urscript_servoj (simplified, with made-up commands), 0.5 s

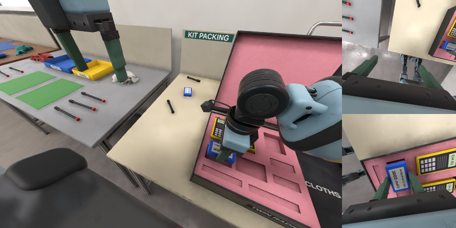R joints 120 20 -79 109 92 -100 -2, 436 -37 98, 1 1 -100, 100 0 1, 49. L joints 22 134 41 114 140 -93 45, 366 276 321, 0 0 -100, 0 -100 0, 110. Torso joints 342. Base. Head 25 44. Camera 210 34 425, 65 30 -70, 42 -91 0
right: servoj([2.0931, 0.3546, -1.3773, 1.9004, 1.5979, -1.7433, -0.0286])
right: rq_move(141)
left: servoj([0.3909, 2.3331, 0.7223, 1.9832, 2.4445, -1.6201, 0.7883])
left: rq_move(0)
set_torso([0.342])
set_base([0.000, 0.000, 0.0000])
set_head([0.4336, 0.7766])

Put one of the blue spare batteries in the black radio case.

right: servoj([2.0719, 0.3576, -1.3863, 1.9027, 1.5859, -1.7305, -0.0311])
right: rq_move(164)
